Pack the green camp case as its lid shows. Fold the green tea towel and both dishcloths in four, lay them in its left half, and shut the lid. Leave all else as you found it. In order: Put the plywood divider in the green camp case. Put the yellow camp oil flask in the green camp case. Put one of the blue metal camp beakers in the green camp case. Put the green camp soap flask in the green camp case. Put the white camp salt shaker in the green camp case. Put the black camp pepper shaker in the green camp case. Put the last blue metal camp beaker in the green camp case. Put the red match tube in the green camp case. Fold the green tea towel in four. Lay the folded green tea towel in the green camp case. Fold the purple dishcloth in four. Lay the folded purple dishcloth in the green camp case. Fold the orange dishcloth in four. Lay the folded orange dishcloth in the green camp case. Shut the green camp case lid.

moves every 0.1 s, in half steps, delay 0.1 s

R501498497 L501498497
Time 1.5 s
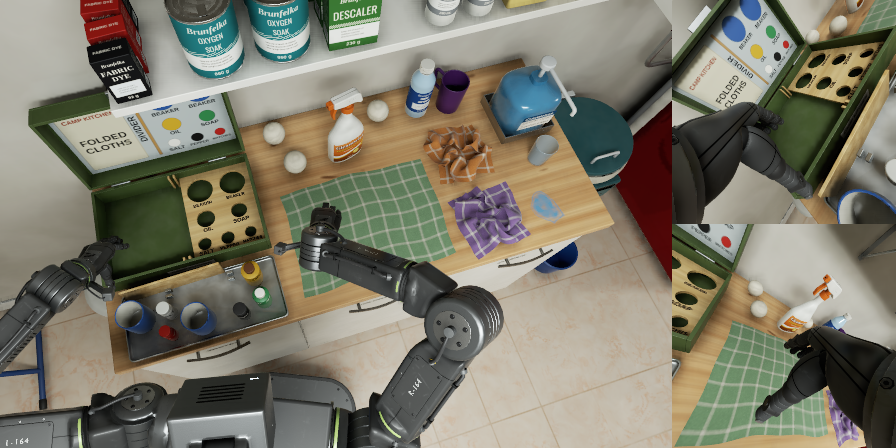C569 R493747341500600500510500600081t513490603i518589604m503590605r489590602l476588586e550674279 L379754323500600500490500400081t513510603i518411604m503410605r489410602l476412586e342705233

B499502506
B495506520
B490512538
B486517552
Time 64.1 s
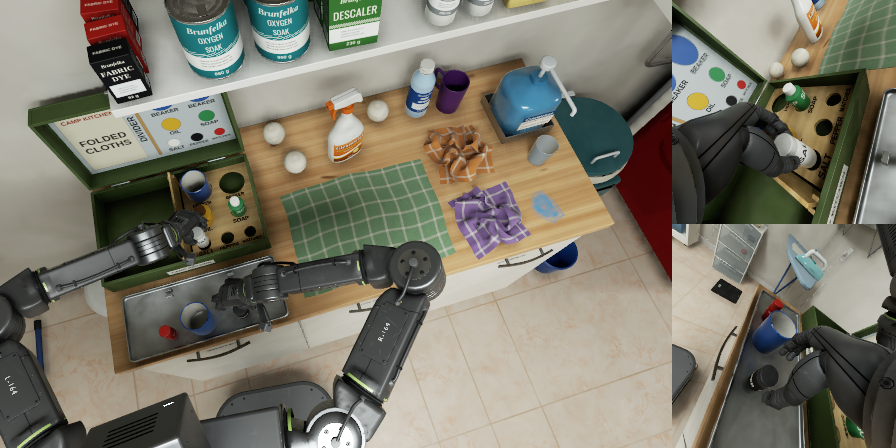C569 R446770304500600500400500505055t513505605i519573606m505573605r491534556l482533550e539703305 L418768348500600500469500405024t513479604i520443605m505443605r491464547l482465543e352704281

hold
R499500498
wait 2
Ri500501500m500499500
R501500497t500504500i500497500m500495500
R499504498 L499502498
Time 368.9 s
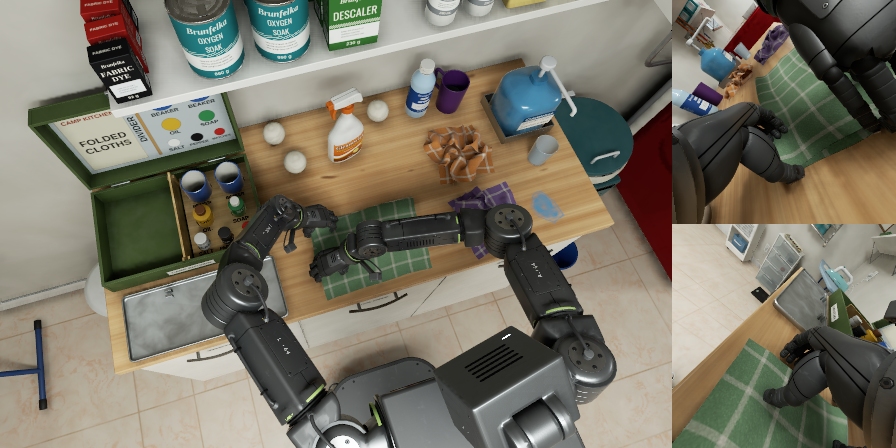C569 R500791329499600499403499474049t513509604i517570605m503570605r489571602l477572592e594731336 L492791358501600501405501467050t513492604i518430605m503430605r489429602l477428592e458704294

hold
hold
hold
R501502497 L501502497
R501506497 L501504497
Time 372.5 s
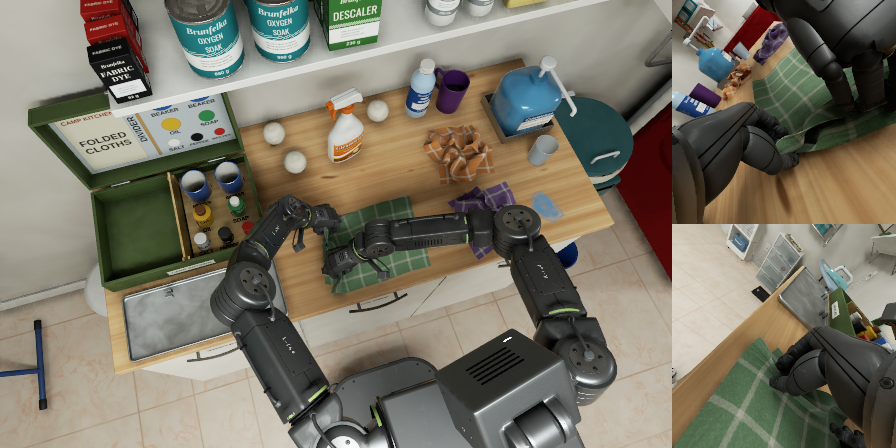C569 R504792330498600500403499474008t513526605i517543606m503552607r489540602l476543592e599732336 L497793360502600501405502467013t513476605i517451605m504451605r489457603l476456592e461707296

R511508501t500509499 L509508501t499494500i500504500m500504500
Rt500507498i500497499m501494498 Lt499493499i500504500m500504500
Rt501512496i499495498m501493497 L504506501t499492499i500504500m500504500
Rt501514495i499492497m500494498 Lt499491499i500504500m500505500
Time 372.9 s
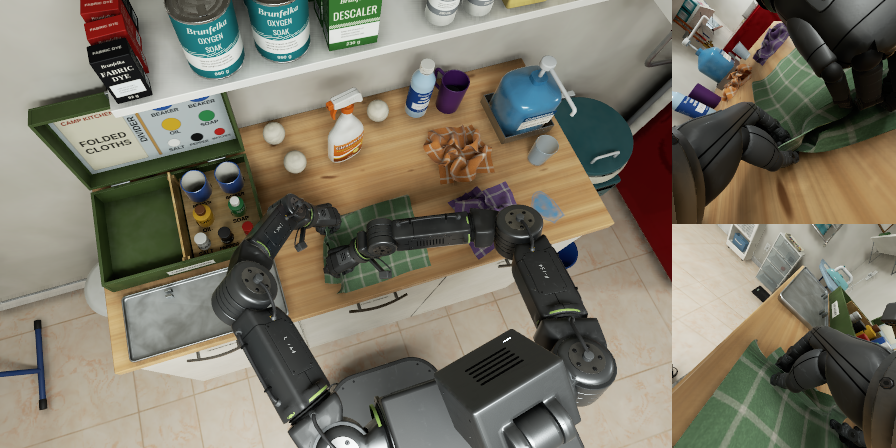C569 R505792330499600500403499474004t513529605i518543606m503548606r489539603l477540592e600732336 L498793360501600501405502467005t514473605i517456605m504455605r489461603l476461592e461707296

Lt499497499i500504499
R504506499 Li500505499m499500500
Lt500491497i500502499m500501499
Lt500486497i500504499m500502499
Lt500483495i499505498
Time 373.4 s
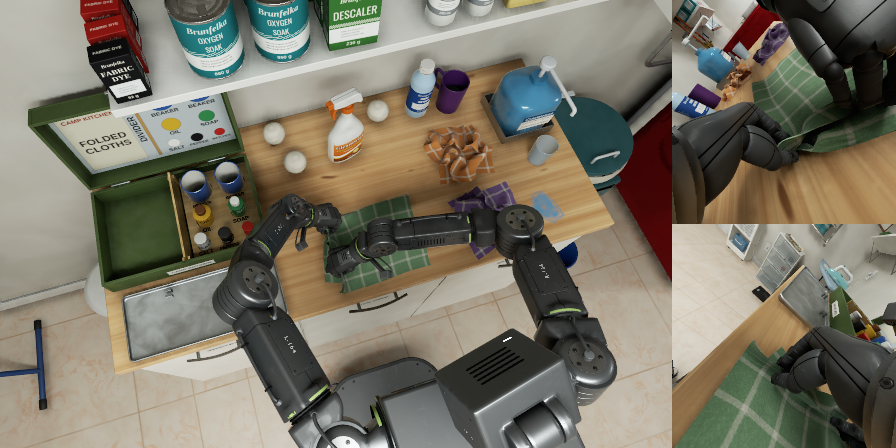C569 R506792330499600500403499475001t512530605i518543606m503544604r489539603l477540592e600732336 L499793360501600501405502467003t513473605i518458605m503457605r489461603l477461592e462707296

Lm500503499
hold
Rt502516494i499490496m500499499 L501504497t501482494i499507497m501504498
R504496499t503524490i499486494m501497498 L502496499t502474489i499512495m501506497
R506486500t503528487i498483492m501495497 L504486499t503470486i499514493m501507496
R509476501t504528487 L506476500i500515493e495492497
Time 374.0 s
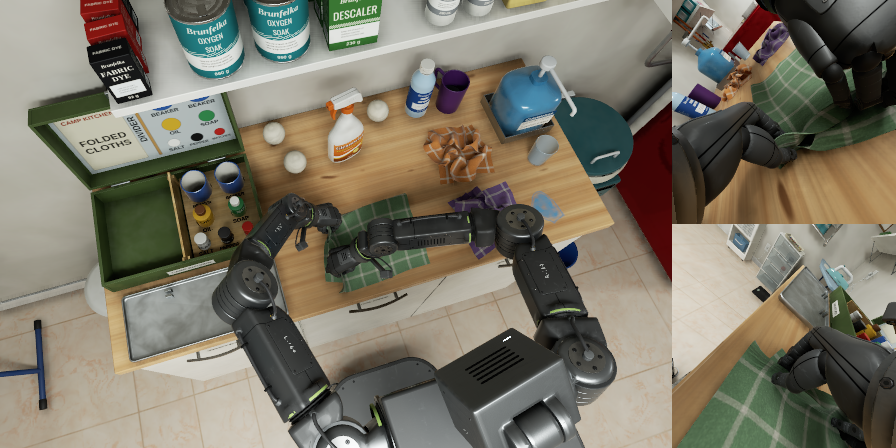C569 R506792330499600500403499474000t512531605i516542605m504544604r489539603l477540592e600732336 L499792360501600501405501467000t513469605i516457606m504457605r489461603l477461592e462706296

R510470499m500495498 L510470499m500507496e494490496
R510466497 L510466499i499516493e495492497
R508468499 L510468499e497492499
Rm500494497
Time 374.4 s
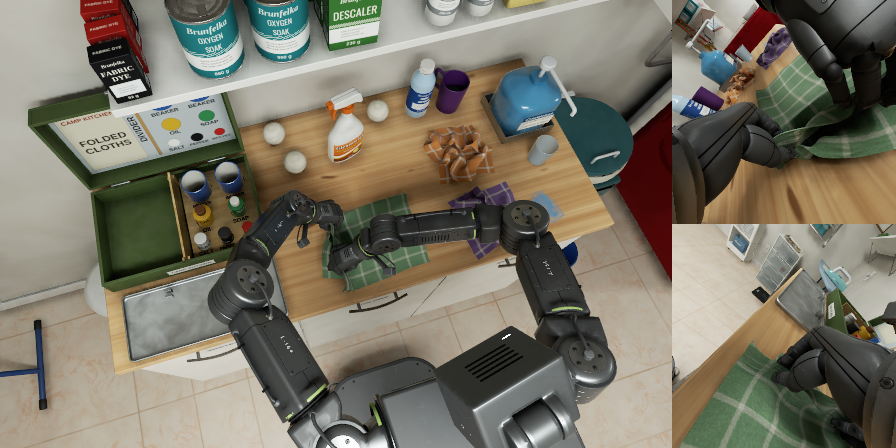C569 R507787331499600500403499475000t513532605i518542606m504545605r489540603l477540592e602730337 L500787361501600501405501467000t513467605i517456606m503457605r489461603l477461592e460704296

L504490499m501507497
R502498499
hold
hold
hold
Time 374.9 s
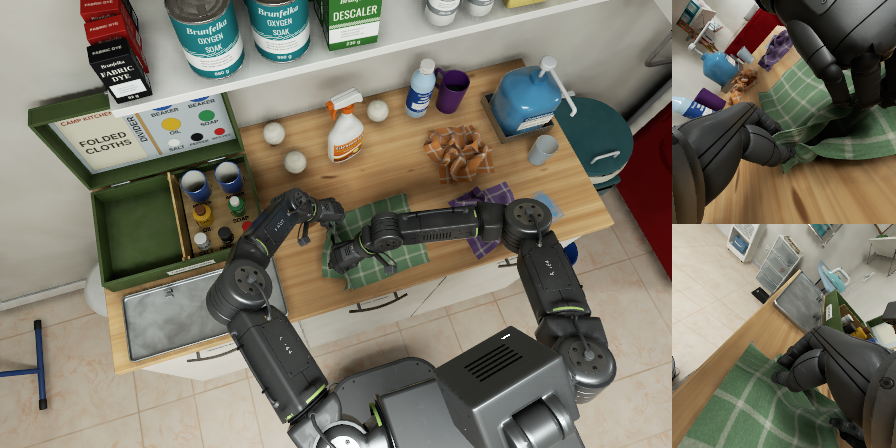C569 R508785331499600499403499474000t513532605i518542606m503545605r489540603l477540592e603728338 L500786361501600501405501467000t513466604i518456606m503458605r489461603l477461592e460703295

hold
R506494500501498502500 L506494500
R513490500 L511488501
R520484502499500504500 L518480503e506498504
R524482503499500504500 L523476505499500503500e508498504
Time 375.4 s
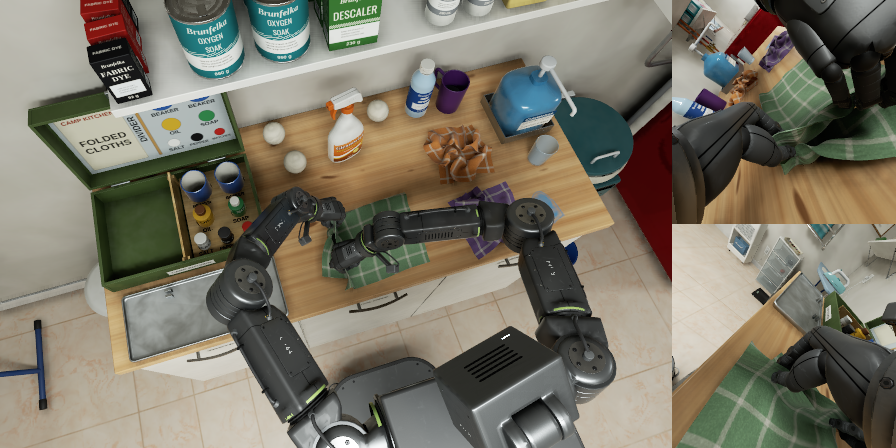C569 R509784331498600500404498474000t513532605i518542606m503545605r489540603l477540592e604728338 L501784361501600501405501467000t513466604i518456606m503458605r489461603l477461592e460702295

R525480505499500504500 L525474506e513492506
R527480506499500504500 L527474506
R528482508497500505500 L527476506
R530484507498500507500 L529478505
